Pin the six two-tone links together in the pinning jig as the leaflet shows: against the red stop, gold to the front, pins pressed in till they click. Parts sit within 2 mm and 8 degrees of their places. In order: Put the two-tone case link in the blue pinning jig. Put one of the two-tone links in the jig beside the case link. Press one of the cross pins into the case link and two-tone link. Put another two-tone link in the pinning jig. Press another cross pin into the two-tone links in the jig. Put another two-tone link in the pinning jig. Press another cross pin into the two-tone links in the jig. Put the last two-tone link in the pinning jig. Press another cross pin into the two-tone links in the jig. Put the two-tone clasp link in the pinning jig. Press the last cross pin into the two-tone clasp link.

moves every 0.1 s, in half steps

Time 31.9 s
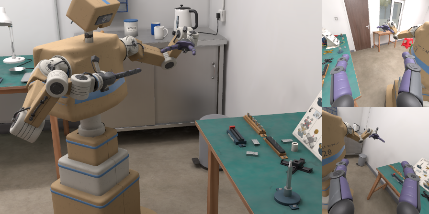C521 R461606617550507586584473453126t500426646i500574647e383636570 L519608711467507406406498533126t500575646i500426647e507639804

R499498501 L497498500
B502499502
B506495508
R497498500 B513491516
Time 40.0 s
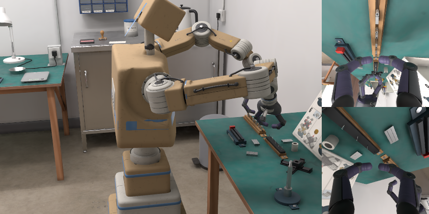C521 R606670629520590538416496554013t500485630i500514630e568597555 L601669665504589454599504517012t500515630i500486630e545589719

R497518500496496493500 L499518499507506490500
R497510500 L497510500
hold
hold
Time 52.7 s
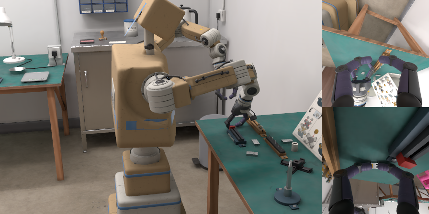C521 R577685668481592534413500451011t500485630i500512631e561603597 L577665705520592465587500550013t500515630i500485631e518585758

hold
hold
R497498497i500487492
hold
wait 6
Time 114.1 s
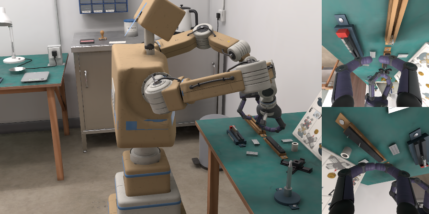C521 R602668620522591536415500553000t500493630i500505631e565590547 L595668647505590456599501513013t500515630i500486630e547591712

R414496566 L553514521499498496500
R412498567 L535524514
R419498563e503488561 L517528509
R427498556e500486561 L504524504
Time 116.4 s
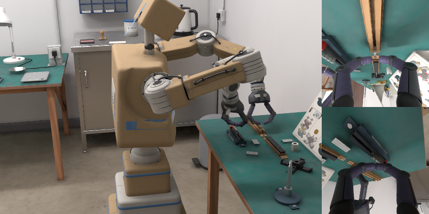C521 R574672642522591535415500553000t500493630i500505631e566588568 L604675650506589456599500514013t500515630i500486630e549598707

R497498500503500500500 L494502500
R497502500504500499500 L494508500
R497504500 L497512500
L497514500
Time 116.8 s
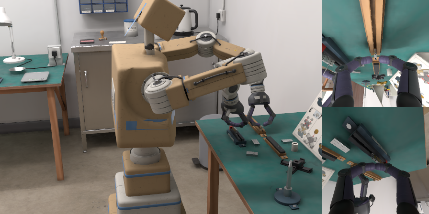C521 R574672642523590537415500553000t500493630i500505631e567589567 L603677650506589456599500514013t500515630i500486630e549599707

R496502501 L496510501
R496504501 L496506501
R497502500 L497502500
hold
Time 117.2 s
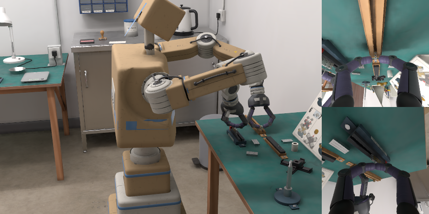C521 R574673642523590537415500553000t500493630i500505631e567590567 L603679650506589456599500514013t500515630i500486630e549600707

hold
hold
R497504500
R497508500
R499512499
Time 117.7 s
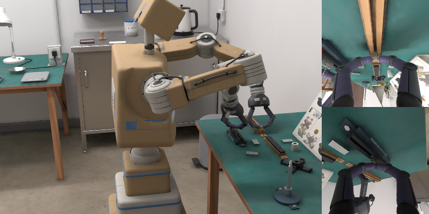C521 R574674642523590537415499553000t500493630i500505631e567591567 L603679650506589456599500514013t500515630i500486630e549600707

R499510499
hold
R497504500
R497500500
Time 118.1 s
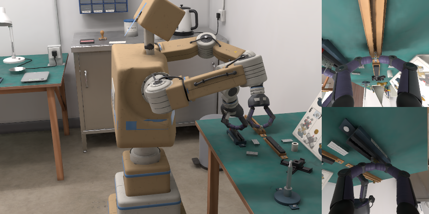C521 R574675642523590537415500553000t500493630i500505631e567592567 L603679650506589456599500514013t500515630i500486630e549600707

R497498500
hold
hold
Rt500505497i500490494 Lt500494500i500505501
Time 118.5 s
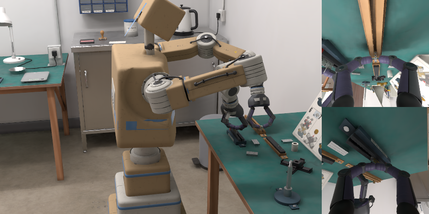C521 R574675642523590537415500553000t500493630i500505631e567592567 L603679650506589456599500514013t500515630i500486630e549600707

Rt500502499i500497498
Rt500499500i500501500 Li500505500
Rt500496500i500504500 Lt500496500i500506500
Rt500494500i500507500 Lt500501499i500502499
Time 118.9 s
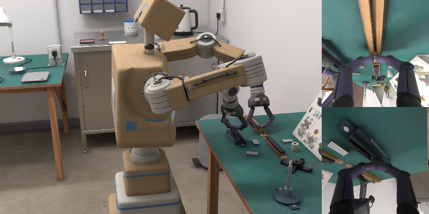C521 R574676642523590537415500553000t500492630i500506631e567592567 L603679650506589456599500514003t500510631i500490631e549600707

Rt500490501i500509500 Lt500496496i500508494
Rt500490501 Lt500492493i500515489
R499498499t500492501 Lt500488492i500518487
Ri500501500 Li500517489
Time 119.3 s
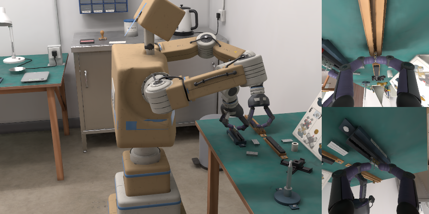C521 R574675642523590537415500553016t500482630i500514631e567592567 L603679650506589456599500514000t500509629i500492629e549600707

Rt500500501
R497494500t500504500
R497486500496500504500 L497492500
R499476501490500507500t500503499 L497488500
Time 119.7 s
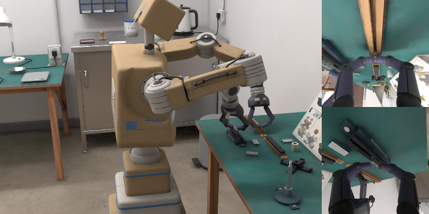C521 R574675642522591536415499553015t500483631i500515631e567591568 L603679650506589456599500514000t500509629i500492630e549600707

R497472503480500511500 L496484501
R494476506474500514500 L496480501
R491484511471500516500 L496476501
R487490515471500516500 L497476500
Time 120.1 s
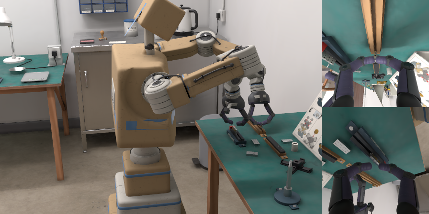C521 R573671643512597521415500553013t500484630i500515631e564586577 L603675650507589456599500514000t500509629i500492630e549598707

R490498512479500512500 L497480500
R493506507487500507500 L497484500
R496510501494500503500 L497486500
R496512498497500500500
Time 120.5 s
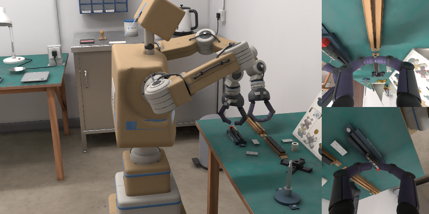C521 R571672644506599509415500553013t500484630i500515631e561586587 L603672650506589456599500514000t500509629i500492630e548596707

R499512499
R499512499
R497514500t500500501
R497516500
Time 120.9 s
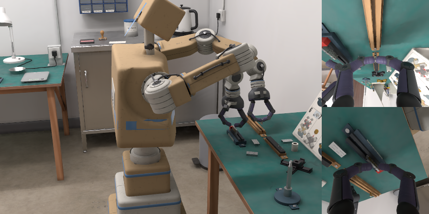C521 R571674644506599509415501553012t500486628i500515631e562587587 L603672650506589456599500514000t500509629i500492630e548596707

R497518500t500499503
R496518501
Rt500497505 L497496500
R496508501t500497505 L497496500
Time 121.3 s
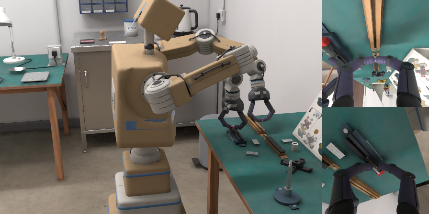C521 R572676644506599509415501553012t500486628i500515631e562588588 L603672650506589456599500514000t500509629i500492630e548596707

Rt500497505
hold
Rt500496506
hold
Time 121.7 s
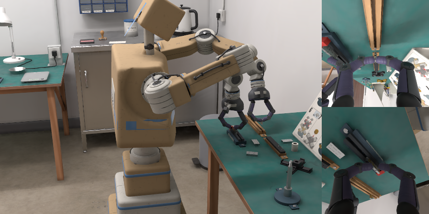C521 R572676644507599509415501553012t500486629i500515631e562588588 L603672650506589456599500514000t500509629i500492630e548596707

hold
R497500500
R497490500t500495505
R502476496
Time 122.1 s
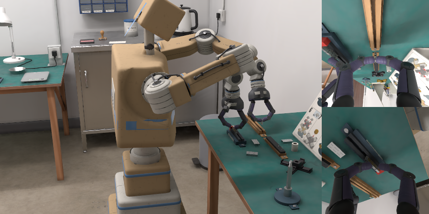C521 R572675644506599509415501553015t500483633i500515631e562588588 L603672650506589456599500514000t500509629i500492630e548596707

R509464489e496476484 L496496498
R525466471504500499500t500501498e502476465 L492490497
R541478453507500496500t500503497 L485486493
R555490439513500493500t500503497 L472488485
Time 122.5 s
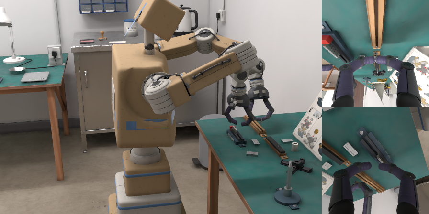C521 R577670639507599511415500553015t500483632i500515631e563583580 L602671649507589456599499514000t500509629i500492630e548595708

R565496432516500490500t500502498 L459492478e495486513
R567498428516500490500 L445496472
R565496429516500490500 L434496466
R565498432516500490500 L429498463
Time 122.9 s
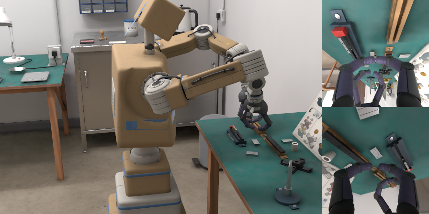C521 R593669623515596524415500553013t500485630i500515631e565586559 L590670643507589456599499514000t500509629i500492630e547592712

R564498434514500489500 L430498462
R561498436514500489500 L437498466
R551500446512500492500 L448498475
R542506457509502495500 L459500481
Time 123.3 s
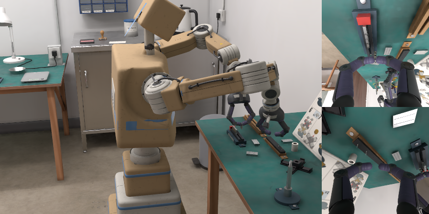C521 R604670612520592533415500553013t500485630i500515631e564590543 L579670636507590456599499514000t500509629i500492630e546591713

R532514470506502494500 L471502487
R517520483503500497500 L480506491
R506520492 L489506497
R500516497
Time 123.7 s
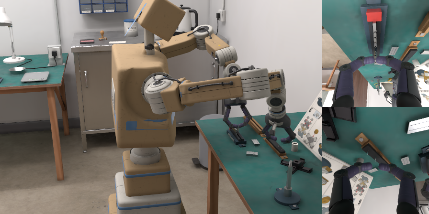C521 R609674607521591535415500553013t500485630i500515631e563594539 L575672634507590456599500514000t500509629i500492630e547592713

R499508501
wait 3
R497498500
hold
L499498501
hold
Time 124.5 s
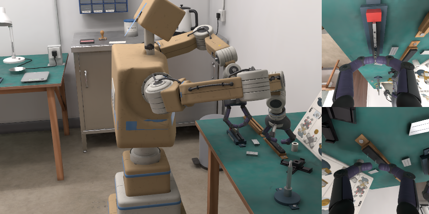C521 R609675607522591535415500553013t500485630i500515631e564595539 L575672634506589456599500514000t500509629i500492630e547592713

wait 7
R497496503
hold
R497496503
hold
hold
hold
hold
hold
R497504503e501498504 L499506501501502504500
R497510503 L499514501501504507500
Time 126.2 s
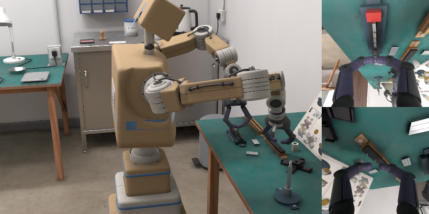C521 R609676607522591535415500553013t500485630i500515631e564595540 L575672634505590456599501513000t500509629i500492630e547592712

R499514501 L499516501500502506500
R499514501 L499512501
R497510503 L497512503
R497506503 L497512503
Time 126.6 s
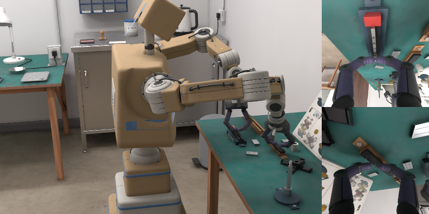C521 R609679607522591535415500553013t500485630i500515631e564596540 L575676634503590456599503512000t500509629i500492630e548595711

L497512503
R497498500 L497512503
L497506506
L497500508
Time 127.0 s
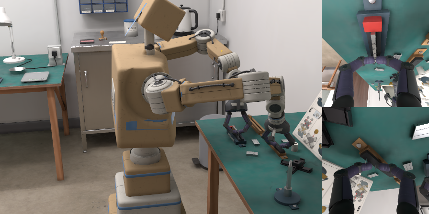C521 R609680607522591535415500553013t500485630i500515631e564596540 L575679635503590456599503512000t500509629i500492630e548597712

L497498508
L496498510
L496498510
L497498508
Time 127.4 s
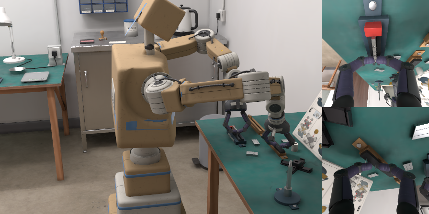C521 R609680607522591535415500553013t500485630i500515631e564596540 L575679636503590456599503513000t500509629i500492630e548597713

L497498506
hold
hold
hold
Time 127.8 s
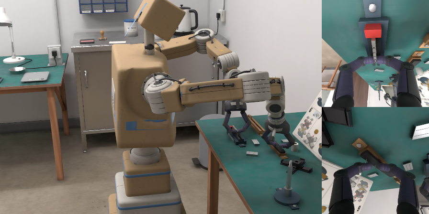C521 R609680607522591535415500553013t500485630i500515631e564596540 L575679637503590456599503512000t500509629i500492630e548597714

hold
hold
Rt500505500i500495500 Lt500494496i500509495
Lt500499500i500501500
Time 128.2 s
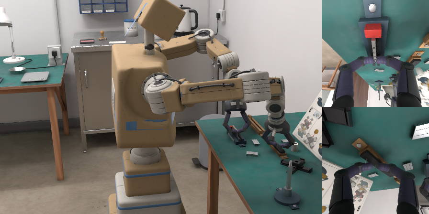C521 R609680607522591535415500553009t500487630i500513631e564596540 L575679637503590456599503512000t500509629i500492630e548597714

Ri500495500 Lt500502500i500498500
Rt500504500i500494500 Lt500505500i500496500
Rt500504500i500495500 Lt500505500i500496500
Ri500495500 Li500497500
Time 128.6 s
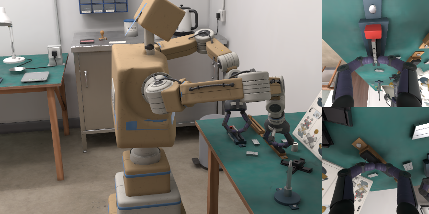C521 R609680607522591535415500553000t500492631i500507631e564596540 L575679637503590456599503513009t500514629i500488630e548597714

Rt500500499i500498499 Li500497500
Rt500502498i500495497 Li500498500
Rt500505496i500490494 L499492501
R499498501t500509495i500487491 L499484501
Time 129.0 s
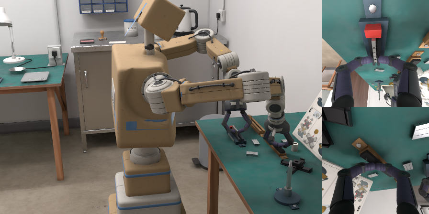C521 R609680607522591535415500553000t500492630i500505631e564596540 L575678637503590456599503512012t500515629i500486630e548596714

R499494501 L499472501t500500501e496480496
R499488501t500508495 L497460503
R499478501i500486491 L503454514
R497468500 L516456534
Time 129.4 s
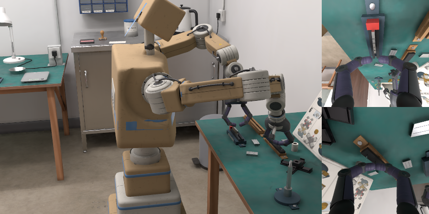C521 R609677607522591535415500553000t500493630i500506631e564595540 L576670639503590456599503513012t500515630i500486630e546591715

R493458504 L530468560501500499500
R484448512 L541484580
R468456528t500508494 L542496587501500499500
R448472547 L543496592501498499500
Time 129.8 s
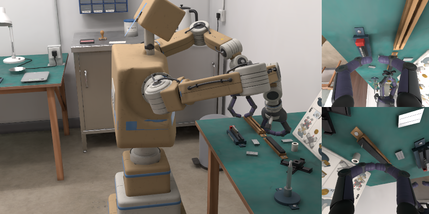C521 R606669610522591535415500553000t500493630i500505631e563590540 L583668652504590457599502513012t500515630i500486630e544589723

R432488559 L546498594503498497500
R426494565e509490541 L546498594
R426498565e509488550 L545498587
R428498563e507486554 L538498577503498497500
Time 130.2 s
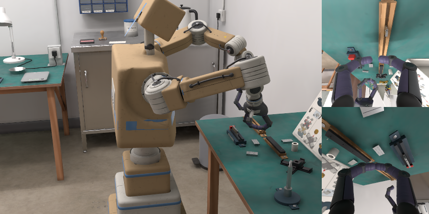C521 R592668623522591535415501553000t500493630i500505631e564588548 L594668672505590458599501513012t500515630i500486630e541589729

R429498559 L530508560
R434498555 L519520540
R444500548 L509528524
R454502539 L504526510
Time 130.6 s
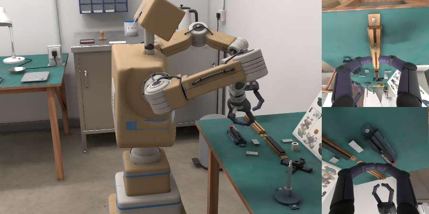C521 R578668636522591535415500553000t500493630i500505631e565585560 L599672682506591459599500514012t500515630i500486630e542592730

R467506526 L499520501
R478512515 L497512497
R488514508 L497504497
R494512503
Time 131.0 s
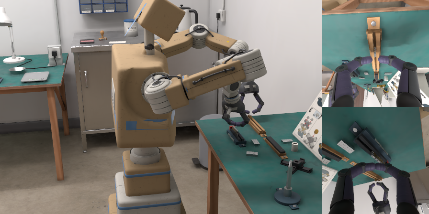C521 R574671639522591535415500553000t500493630i500505631e566587565 L599675682506591459599500514012t500515630i500486630e542594730

L497498500
L497498500
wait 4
R497498497 L497496497
R499498496 L496496496
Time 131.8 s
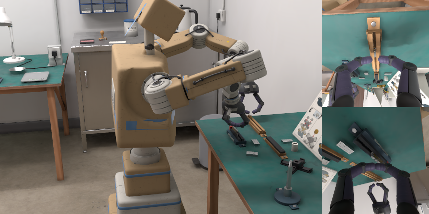C521 R574671639522591535415500553000t500493630i500505631e566587565 L599675682506591459599500514012t500515630i500486630e542594730

hold
hold
R497498500
hold
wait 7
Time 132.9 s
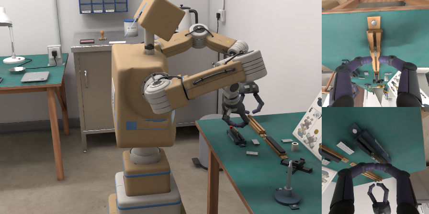C521 R574672639522591535415500553000t500493630i500505631e566587565 L599675682506591459599500514012t500515630i500486630e542594730

R497500500 L499502499
R497502500503500500500 L499508499
R497504500 L499514499
R499504499 L499514499
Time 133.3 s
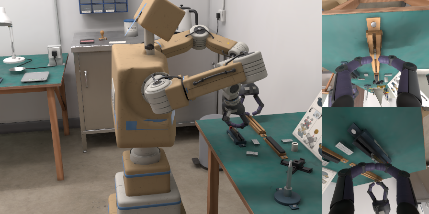C521 R574673639522591536415499553000t500493630i500505631e566588565 L599678682506591459599500514012t500515630i500486630e543595730

R499504499 L497510500
R499502499 L496506498
hold
hold
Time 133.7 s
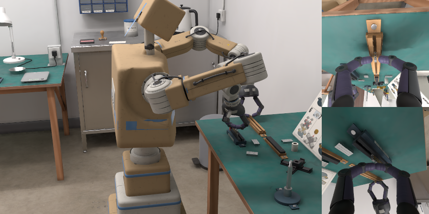C521 R574673639522591536415499553000t500493630i500505631e567589565 L599679682506591459599500514012t500515630i500486630e543596730

R497498500
hold
hold
R499498499
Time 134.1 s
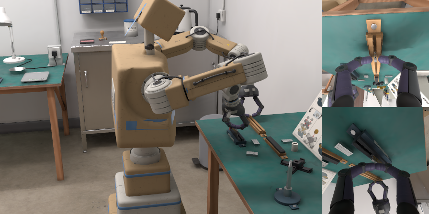C521 R574673639522591536415499553000t500493630i500505631e567589565 L599679681506591459599500514012t500515630i500486630e543596730

hold
R499502499
R499508499
R499510499
